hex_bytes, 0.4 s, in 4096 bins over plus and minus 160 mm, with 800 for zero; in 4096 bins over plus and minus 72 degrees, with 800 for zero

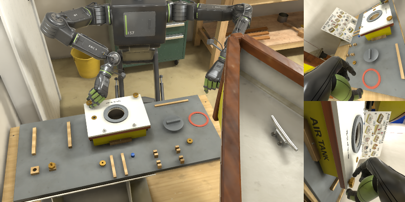R -276 964 974, -74 62 -28, 35 0 -94, 20, tips 15 22 124, 15 71 126, 7 43 74, -10 40 66, -21 39 60. L 275 904 1009, 0 100 -1, 66 1 75, 22, tips 15 -21 124, 15 -73 125, 7 -43 74, -10 -40 66, -21 -39 60. Base. Camera 1095, 1 70 71, 100 -1 0

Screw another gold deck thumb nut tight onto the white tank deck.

7FB7E97FB75A805783CA58008008008008008008008008008008008008008008008037FD7FF800800800C58800800800800800800800800800800800800800800800800800800
